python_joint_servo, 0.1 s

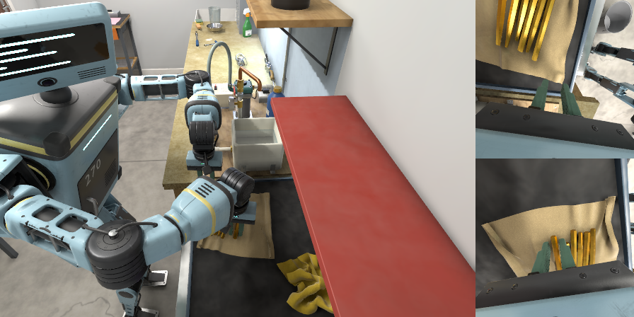R joints 109 24 -100 80 -86 82 -33, 544 -129 23, -1 -1 -100, -100 2 1, 19. L joints 105 20 -89 102 89 -91 -5, 428 36 56, 0 -1 -100, -100 -6 0, 26. Torso joints 482. Base. Camera 590 -599 746, -6 74 -67, 100 9 0
right.servo_j([1.899, 0.420, -1.750, 1.394, -1.493, 1.436, -0.584])
right.gripper.move(0.019)
left.servo_j([1.830, 0.350, -1.546, 1.779, 1.562, -1.584, -0.082])
left.gripper.move(0.026)
torso.move(0.482)
base.move(0.000, 0.000, 0.000)

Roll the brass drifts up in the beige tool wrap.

right.servo_j([1.899, 0.420, -1.750, 1.394, -1.494, 1.435, -0.583])
